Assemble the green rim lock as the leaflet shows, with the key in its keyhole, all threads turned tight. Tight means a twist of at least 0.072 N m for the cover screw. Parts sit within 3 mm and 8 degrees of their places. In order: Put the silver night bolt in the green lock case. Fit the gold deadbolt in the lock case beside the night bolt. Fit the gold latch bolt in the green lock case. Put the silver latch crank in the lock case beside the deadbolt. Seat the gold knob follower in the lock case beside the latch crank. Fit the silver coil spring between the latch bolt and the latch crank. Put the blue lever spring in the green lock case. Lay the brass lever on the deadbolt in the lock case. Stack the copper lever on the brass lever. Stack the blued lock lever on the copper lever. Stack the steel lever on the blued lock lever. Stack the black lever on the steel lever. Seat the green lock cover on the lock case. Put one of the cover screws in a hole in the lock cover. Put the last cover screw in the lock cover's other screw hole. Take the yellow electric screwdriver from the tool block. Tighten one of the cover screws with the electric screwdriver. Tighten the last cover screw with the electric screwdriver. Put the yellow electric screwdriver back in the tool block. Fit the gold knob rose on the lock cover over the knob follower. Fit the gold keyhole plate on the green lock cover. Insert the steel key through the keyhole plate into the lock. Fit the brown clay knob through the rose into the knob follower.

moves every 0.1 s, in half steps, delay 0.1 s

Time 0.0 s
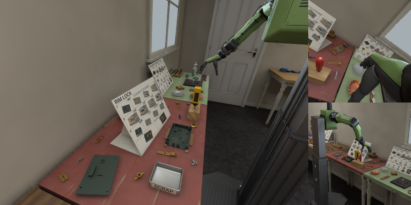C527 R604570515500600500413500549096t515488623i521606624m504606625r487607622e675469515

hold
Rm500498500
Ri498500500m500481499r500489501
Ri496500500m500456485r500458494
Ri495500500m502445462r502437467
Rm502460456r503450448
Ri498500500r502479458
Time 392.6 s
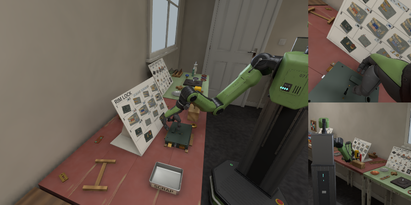C527 R529625414519598488408522533050t515513624i524578625m506578625r490540566e598606448

Rt500502500m500501500
hold
R500498500
R500494500
R500486500
R500478500
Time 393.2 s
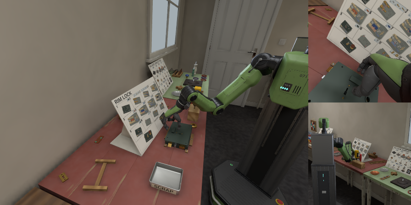C527 R529623414518598488408521533049t515514624i524578626m506579625r490540566e598606448

R500472500
R500468500
R500472500
hold
R500496500
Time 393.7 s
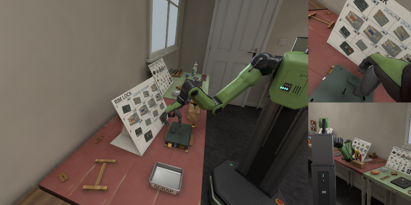C527 R529617414518598488408521533049t515514624i524578626m506579625r490540566e595604447

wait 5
R499502502
hold
hold
R500500500500500500500
Ri500501500
R501498498
R502498497499500502500
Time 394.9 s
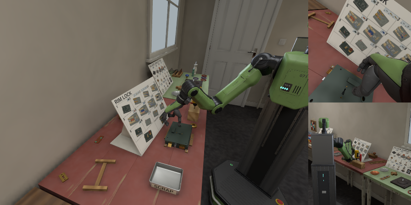C527 R529617414518598489408521534049t515514624i524579626m506579625r490540566e595604447

R502498492498498503500
R501498489498498503500
R499498490
R497498494499500502500
hold
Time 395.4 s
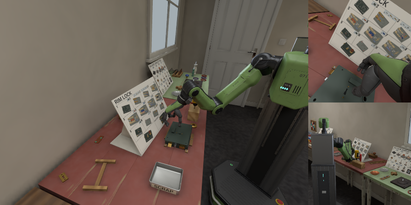C527 R529617413517598487407520532050t515514624i524579626m506579625r490540566e596604446

hold
R501500498500500500500
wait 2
B499500507
B498500517
B498500523
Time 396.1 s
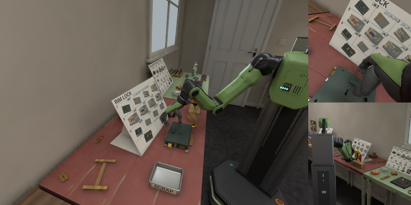C527 R529617411517598487407520531050t515514624i524579626m506579625r490540566e596604444

B499500516
hold
R499500502
hold
hold
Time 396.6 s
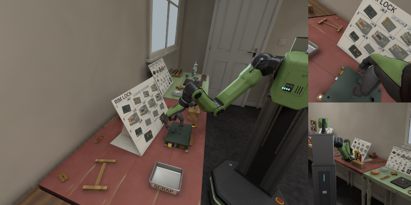C527 R530617405517598488406520528050t515514624i524579626m506579625r490540566e595604442

hold
R497508514503502499500
R494516531507504500500
R494530547510508499500
R495538553509510496500
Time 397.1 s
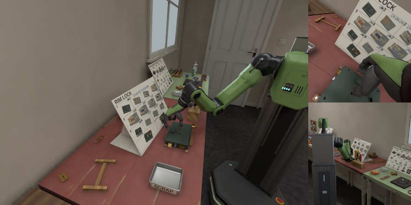C527 R529620411517598491407519531050t515514624i524579626m506579625r490540566e596604446

R498540536506508497500
R500534516
R501524503
R500514500
R500506500
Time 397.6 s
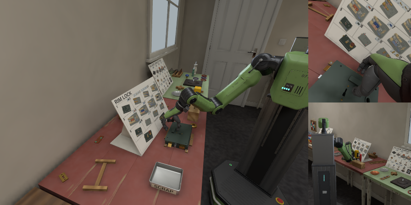C527 R528627415518598493408520535050t515514624i524579626m506579625r490540566e598606449

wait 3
R502504501
Rt501500500
hold
hold
Rt501505500i500495500m500495500
hold
Ri500495500m500495500
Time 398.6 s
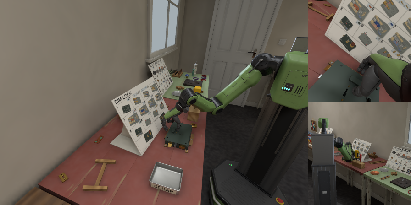C527 R529627415518598493408520535045t514515624i524576626m506575625r490540566e598606449

Rt501505500i500495500m500495500
Ri500494500m500495500
Rt501500500i500494500m500495500
Rt501505499i500497499m500498499
Rt502516498i499493498m500494498r500500498
